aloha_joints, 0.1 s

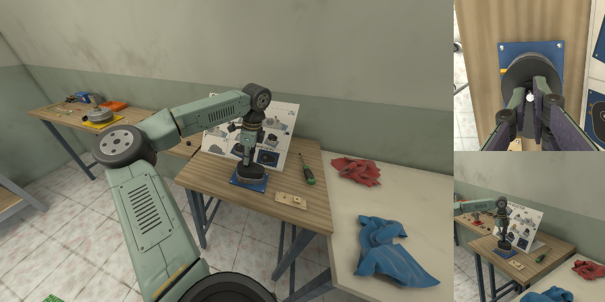R joints -45 108 79 103 70 98 -128, 689 -74 957, -2 2 -100, 92 -39 -3, 7. Torso joints 615. Base. Camera 242 1 1357, 78 1 -62, 1 -100 0
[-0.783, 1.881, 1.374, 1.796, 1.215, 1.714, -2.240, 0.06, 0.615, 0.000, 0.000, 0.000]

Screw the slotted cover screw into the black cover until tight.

[-0.783, 1.876, 1.380, 1.800, 1.221, 1.707, -2.240, 0.04, 0.615, 0.000, 0.000, 0.000]
